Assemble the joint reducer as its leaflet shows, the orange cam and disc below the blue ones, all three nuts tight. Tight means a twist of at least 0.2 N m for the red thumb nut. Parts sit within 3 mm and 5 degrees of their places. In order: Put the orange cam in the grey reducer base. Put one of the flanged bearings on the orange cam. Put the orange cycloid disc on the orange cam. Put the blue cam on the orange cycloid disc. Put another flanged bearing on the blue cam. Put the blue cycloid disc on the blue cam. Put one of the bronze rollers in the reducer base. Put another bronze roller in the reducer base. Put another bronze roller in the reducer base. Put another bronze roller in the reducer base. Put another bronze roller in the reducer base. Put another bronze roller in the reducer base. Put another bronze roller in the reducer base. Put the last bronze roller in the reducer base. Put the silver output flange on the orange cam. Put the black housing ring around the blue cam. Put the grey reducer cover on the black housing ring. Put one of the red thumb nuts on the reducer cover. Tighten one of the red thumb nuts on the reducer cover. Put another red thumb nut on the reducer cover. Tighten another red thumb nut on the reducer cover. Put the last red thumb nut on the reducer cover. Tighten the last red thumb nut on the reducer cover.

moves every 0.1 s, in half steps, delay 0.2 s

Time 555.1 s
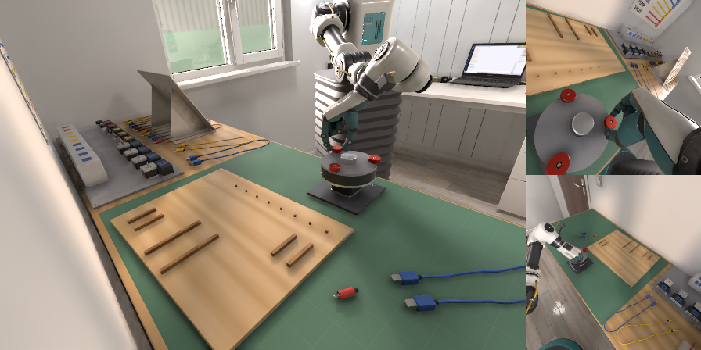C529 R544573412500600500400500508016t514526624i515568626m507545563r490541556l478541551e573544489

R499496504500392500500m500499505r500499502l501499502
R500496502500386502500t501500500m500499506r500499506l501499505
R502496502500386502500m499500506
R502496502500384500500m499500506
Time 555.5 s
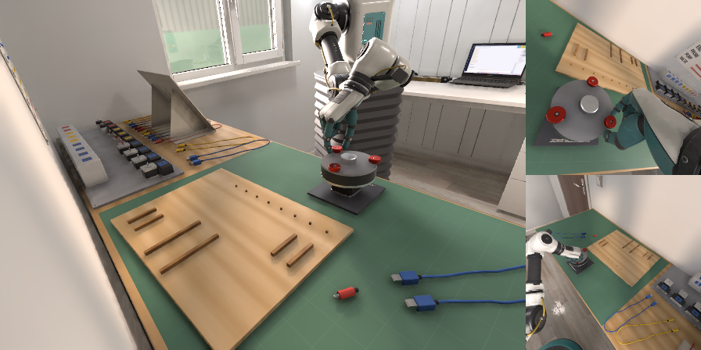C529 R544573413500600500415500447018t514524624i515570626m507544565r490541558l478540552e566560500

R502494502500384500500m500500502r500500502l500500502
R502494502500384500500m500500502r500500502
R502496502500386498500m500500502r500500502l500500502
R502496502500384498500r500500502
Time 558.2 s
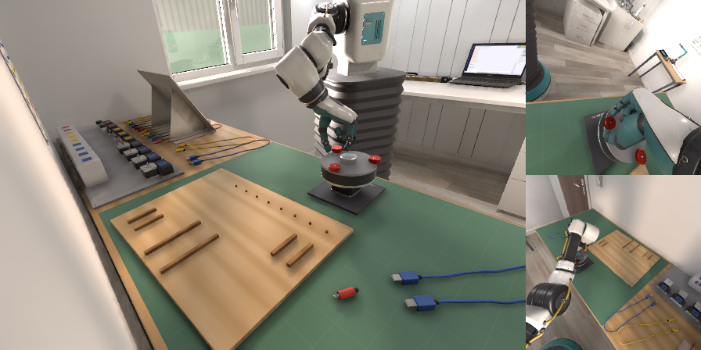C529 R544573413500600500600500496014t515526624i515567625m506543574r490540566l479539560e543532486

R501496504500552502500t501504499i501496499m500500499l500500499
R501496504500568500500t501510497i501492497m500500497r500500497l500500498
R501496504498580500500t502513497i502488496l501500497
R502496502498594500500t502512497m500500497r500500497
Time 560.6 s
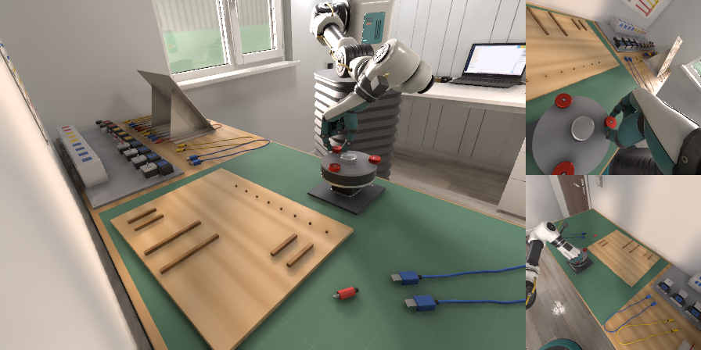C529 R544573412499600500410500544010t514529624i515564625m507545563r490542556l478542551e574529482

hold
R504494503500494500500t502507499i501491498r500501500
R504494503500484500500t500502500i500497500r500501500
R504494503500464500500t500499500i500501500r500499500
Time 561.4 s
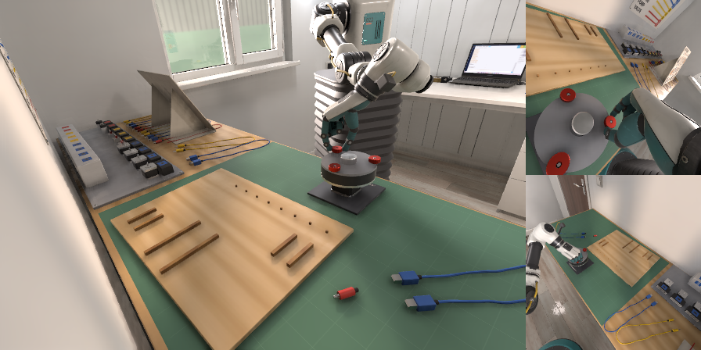C529 R544573412500600499401500516014t515527624i515568626m507545562r490542556l478542551e573545489

R500496502500394500500
R502496502500386502500t500499500m500499505r500500503l501498503
R502496502500386502500m500498507r500499503l500499503
R501496504500384500500t500498500i500501500m500498507r500499507l501497504
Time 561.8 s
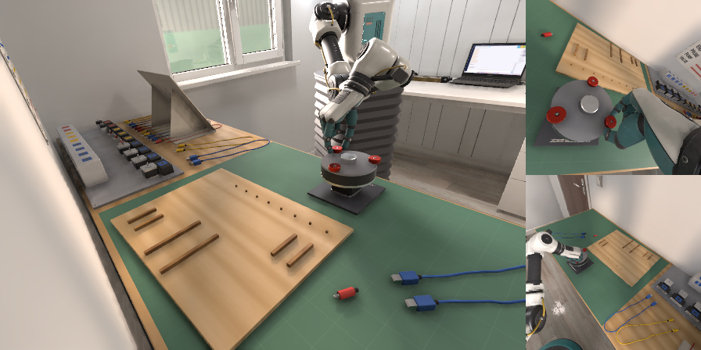C529 R544573413500600500415500447016t515526624i515568626m507545563r490542556l478542551e566560500

R502496502500384500500m500498504l501499505
R502496502500384500500m500499503l501499504
R502496502500384498500m500500502r500500502l500500503
R502494502500386498500m500500502r500500502l500500502
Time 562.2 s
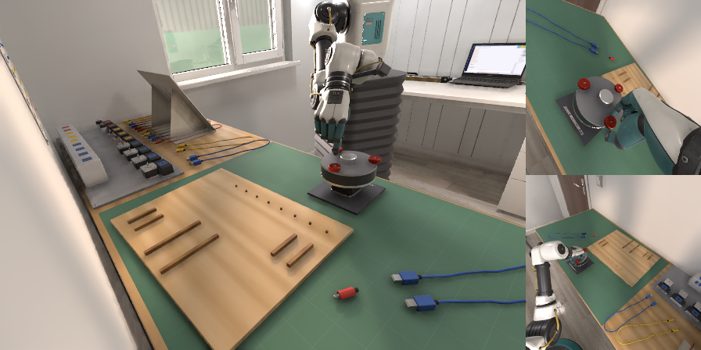C529 R544573413499600500482500402016t515525624i515569626m507542570r490540563l479539557e549563507

R500494502500386498500r500500502
R500494502500388498500m499501502
R500494502501390496500
R502494502501402496500
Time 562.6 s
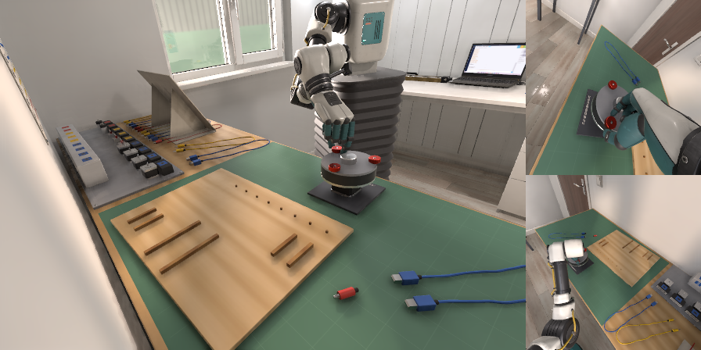C529 R544573413498600500566501425017t515524624i515569626m507542573r490540566l478539559e536554502

R502494502500422498500m500501501
R502496502500434500500
R501496504500440500500
R503494505500454500500
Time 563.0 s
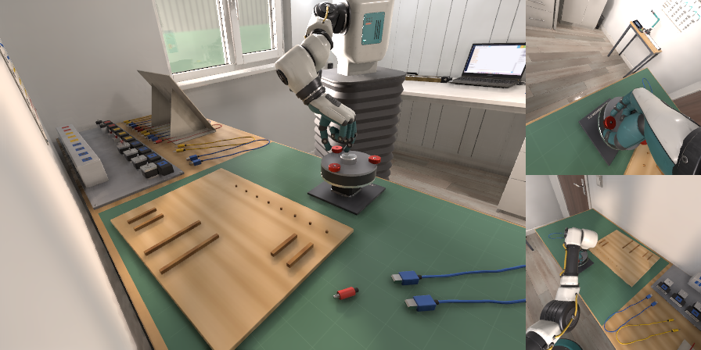C529 R544573412500600500597500476017t515524624i515570626m506543574r490541566l478539559e539540490

R503494505500476500500
hold
hold
hold
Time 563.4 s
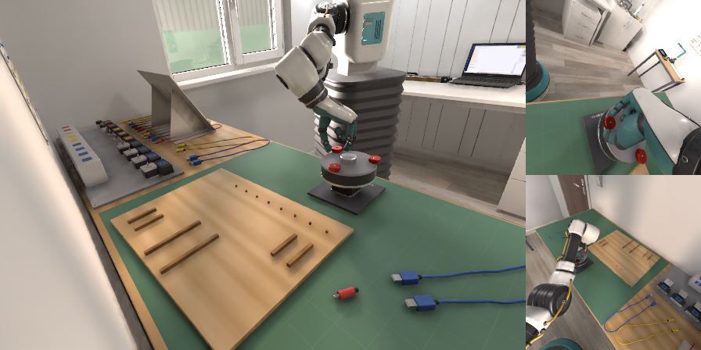C529 R544573412500600500600500497017t515524624i515570626m506543574r490541566l478539559e543531485

hold
hold
hold
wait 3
R501496504500502500500t500504501i500494500
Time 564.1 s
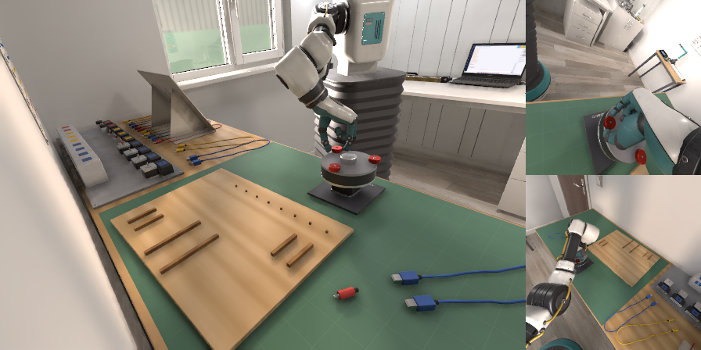C529 R544573412500600500600500497017t515524624i515570626m506543574r490541566l478539559e543531485

R501496504500506500500
R501496504500518502500t500504500i500494500
R501496504500532502500t500501499i500498499
R501496504500552500500t501509497i501490497m500500499r500500499
R499496504500568500500t503518495i503482494m500500497r500500497l501500497
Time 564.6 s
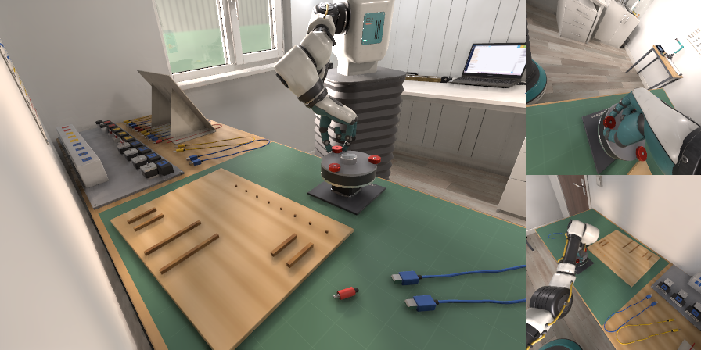C529 R544573412499600500599501484013t514527625i515565626m506543574r490541566l478539559e541537488

R501496504500580500500t503523493i504477492
R502496502498586500500m500500497r500500497
R502496502498586500500m500500497r500500497l501500498
R502496502498588500500m500500497l501501498
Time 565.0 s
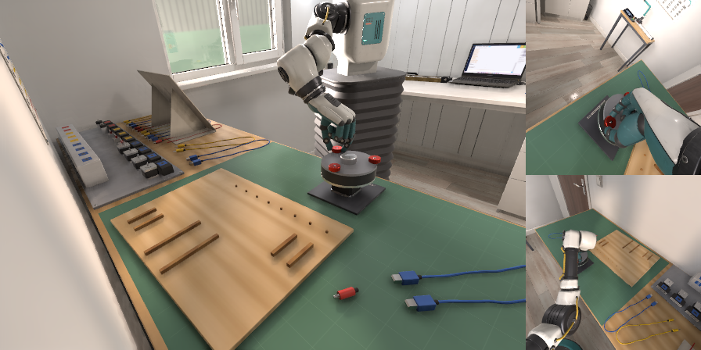C529 R544573413499600500577501436009t513530624i517564625m506544571r490540563l479539557e535551500

R504496503500588500500t505521493m500500497r500500497l500500498
R502496502500588500500m500500497l500500498
R502496502500588500500t506521493m500500497r500501497l500500498
R504496503500588500500
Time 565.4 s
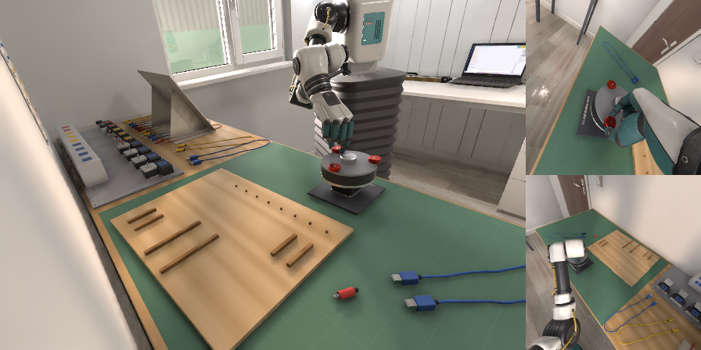C529 R544573413500600500526500403009t513530624i517564625m506544567r490540560l479539554e540560507

R504496503500588502500m500500497r500501498l500501498
R504496503502588502500
R504496503502588500500
R504496503502588500500t505521493m500501499r500501499l500501499
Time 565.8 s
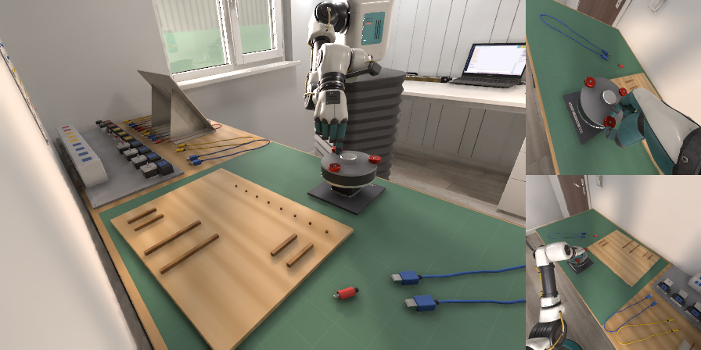C529 R544573413500600500457500410009t514530624i517564626m506544564r490541557l478540552e555564506

R504496503502588502500
R504496503502588502500
R504496503502588500500
R504496501500588500500
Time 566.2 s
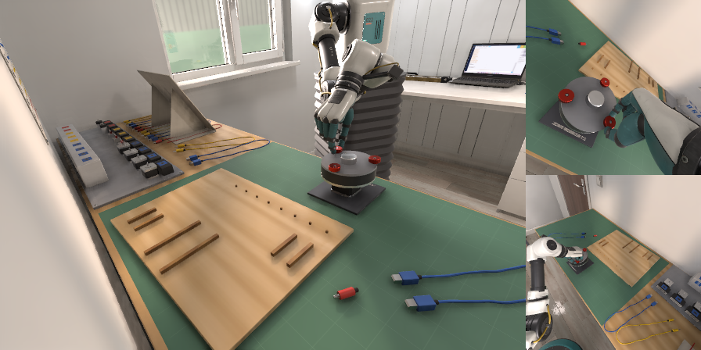C529 R544573413500600499413500452009t515530624i517564625m506545563r490542556l478541551e567559500

R504496501500588500500
R504496503502586500500
R502494502502580500500
R502494502502568500500
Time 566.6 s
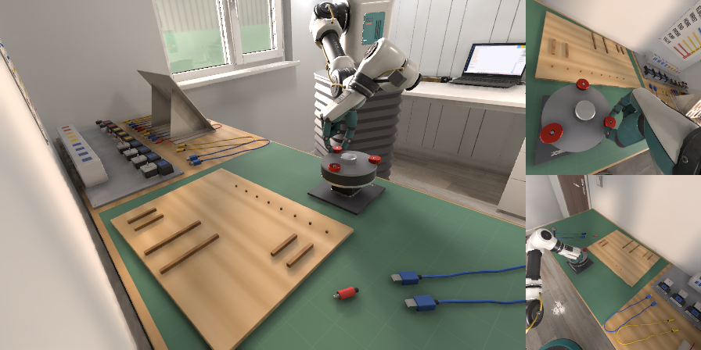C529 R544573413500600499401500511009t515530624i517564625m506545563r490542556l478541551e573546490

R502494502500560500500t506519494i502480493r499501499
R502494502500540500500t507521493i502478492
hold
hold
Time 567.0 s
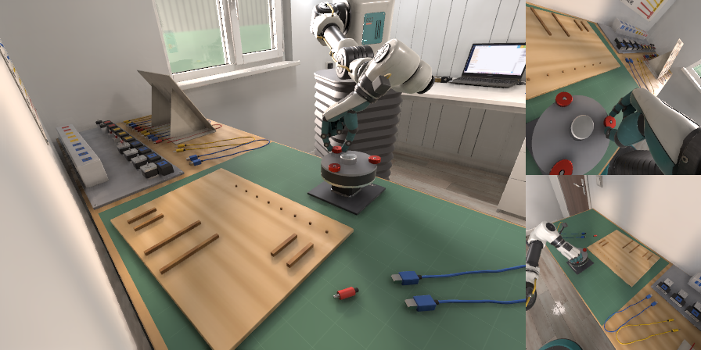C529 R544573413499600500410499544010t515530624i516564625m506545563r490543556l478541551e574530482

hold
R502494502500494498500t502513496i502487496
R502496502500484498500t500502500i501498500
R502496502500462500500t499498500i500502500
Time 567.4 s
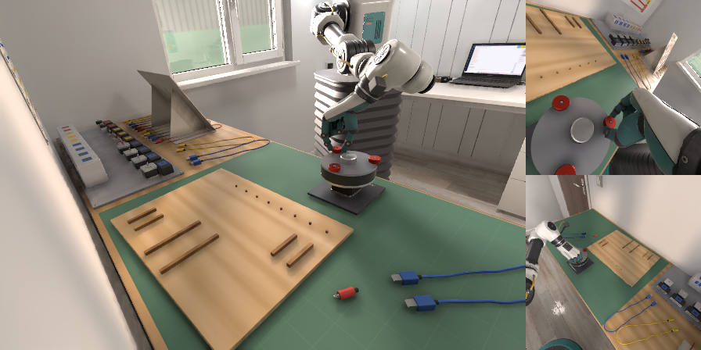C529 R544573413500600500410500543010t517529624i515564625m506545563r490543556l478541551e574529482

R502496502500442500500t499496500i500504500
R502496502500422500500
R503496505500410500500t500497500i500502500
R503498505500402500500t500499500m500499503r500498502l500499501
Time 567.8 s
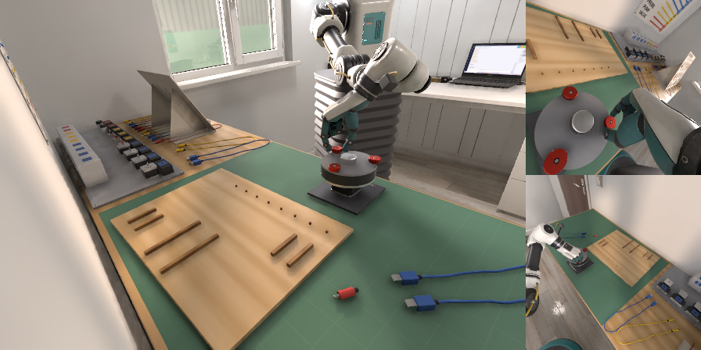C529 R544573412500600500400500508015t516526624i515568626m506545563r490543556l478541551e573544489

R501498504500392500500t499499500i500501500m500499507r500499504l500499503
R500496502500386500500m500498507r501497505l501497504
R500496502500386500500m500498504r500499506l501499506
R502496502500384500500m500500505r500500504l501500504
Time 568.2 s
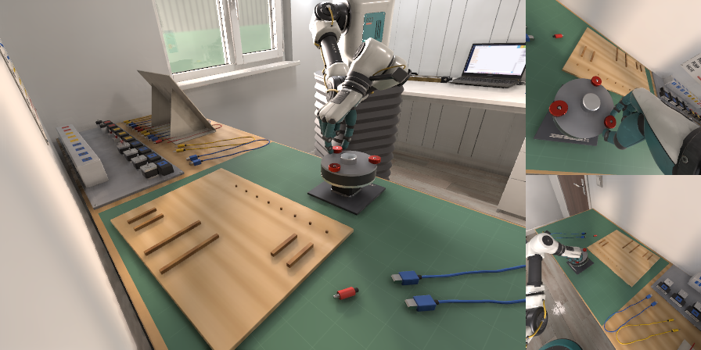C529 R544573413500600500428500431017t515525624i515569626m506543569r490540560l478539554e566560500

R502496502498384500500m500501504r500500504l501500503
R502494502498384500500l500500502
R502496502500384498500r500500502
R502496502500384498500l500500501
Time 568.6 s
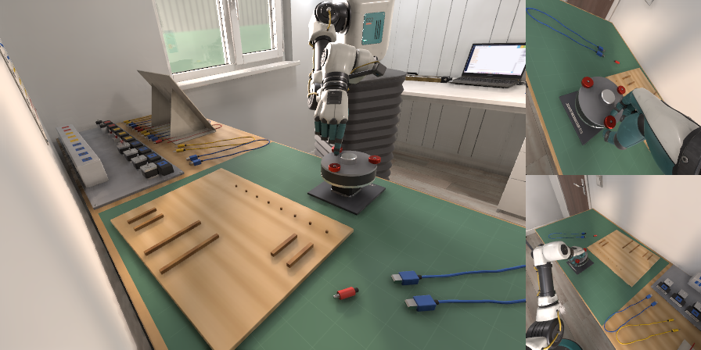C529 R544573413499600500491500400017t515524624i515569626m506543573r490540565l479539558e549563507

R502496502500384498500m500500501r500500501
R502494502501388496500
R500494500503392496500
R500494500502402498500
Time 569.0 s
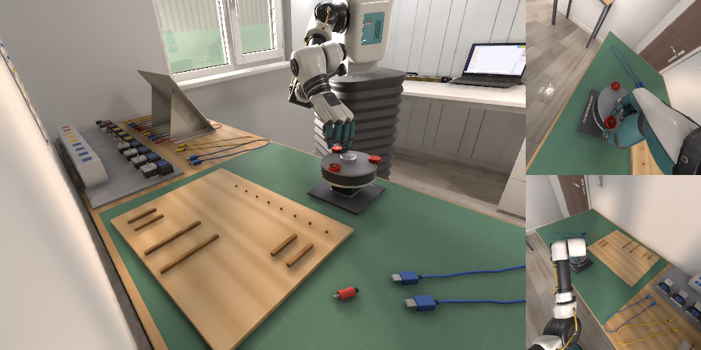C529 R544573413498600500567501426017t515524624i515569626m506543574r490540566l479539559e535554502

R504494503500420498500
R503494505500434498500
R499494504500440500500
R501494504500454500500
